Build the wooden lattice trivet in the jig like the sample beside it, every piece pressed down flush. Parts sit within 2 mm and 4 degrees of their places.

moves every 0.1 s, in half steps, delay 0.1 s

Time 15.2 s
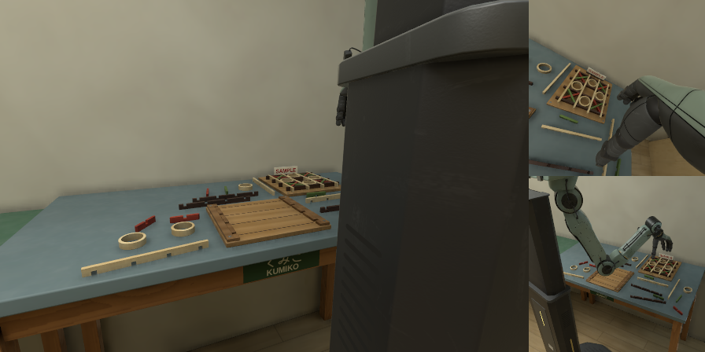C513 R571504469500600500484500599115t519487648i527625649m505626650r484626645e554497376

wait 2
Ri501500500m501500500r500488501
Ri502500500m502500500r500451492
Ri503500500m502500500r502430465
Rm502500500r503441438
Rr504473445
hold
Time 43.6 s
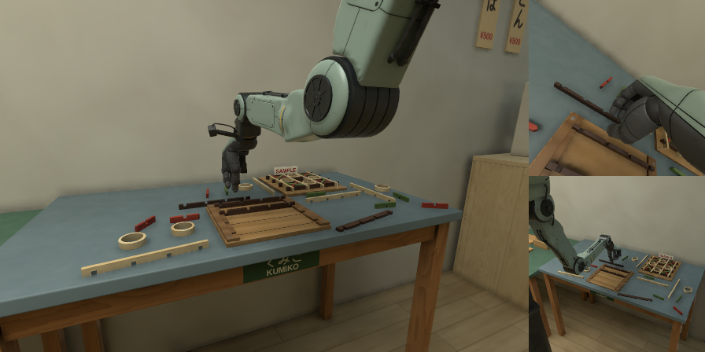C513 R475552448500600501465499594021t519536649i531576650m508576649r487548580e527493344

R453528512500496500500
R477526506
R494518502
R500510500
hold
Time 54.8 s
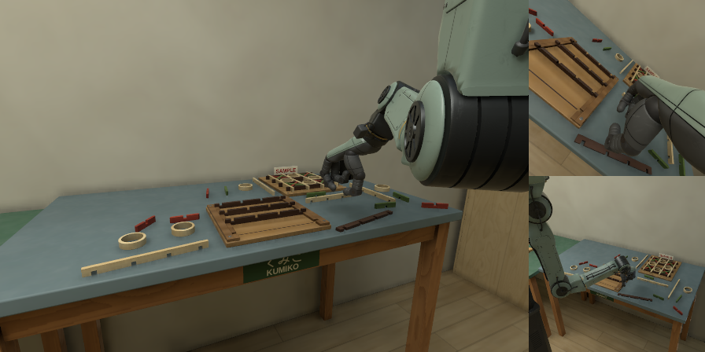C513 R552549418498600502450497587015t522531628i524579630m508552588r487549579e548503311

R554508503499494498500t500501500i500501500m500500501
R551520503499494498500
R549534504499496498500
R541546503499496498500
R530550502
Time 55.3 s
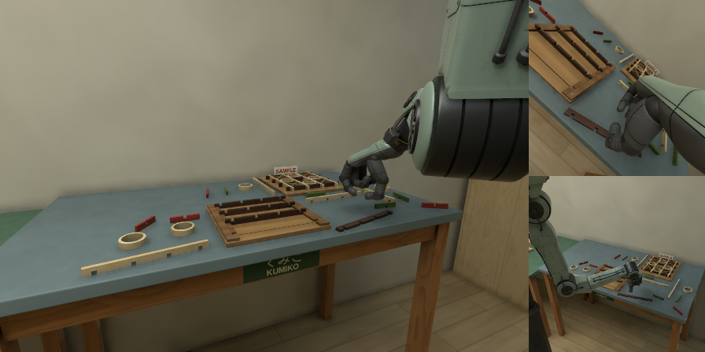C513 R567554419499600500445499584014t522533628i523580630m508553590r487548580e553502318

R516544500
R506532501
R500518500
hold
hold
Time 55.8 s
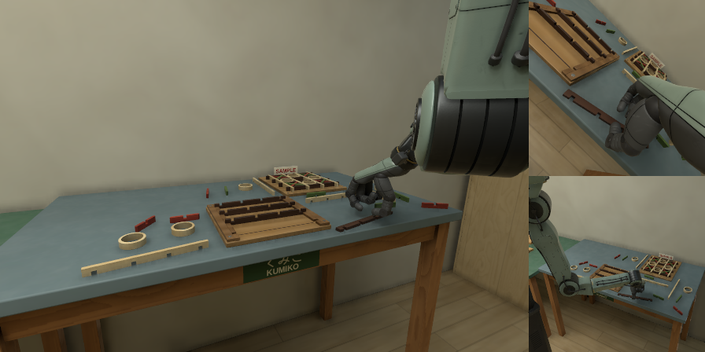C513 R571564419500600500444500583014t522533628i523580630m508553590r487548580e554502320

hold
R500508500500498500500
R500516500
R502518499
R502516499
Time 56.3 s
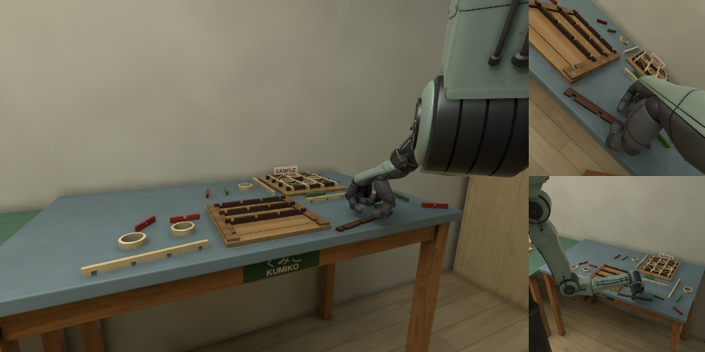C513 R571566419500600500444500583014t522533628i523580630m508553590r487548580e554502320

R500514500
R500510500
hold
R500500500
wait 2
Rt500503500i500497500
Rt500505500i500495500
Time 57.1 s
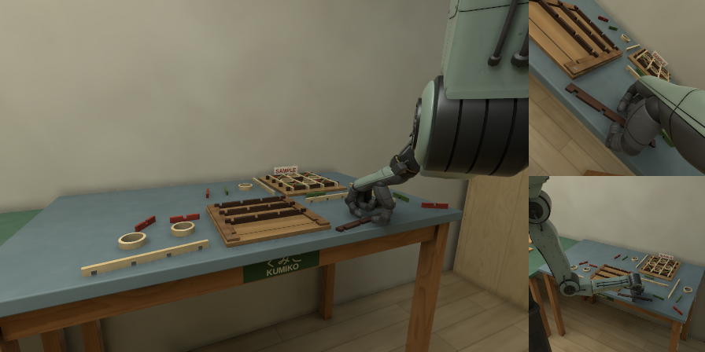C513 R571569419500600500444500583014t522533628i523580630m508553590r487548580e555502320

hold
Ri501495500
Ri501495500
Rt500501500i501495500
Rt500502500i500495500
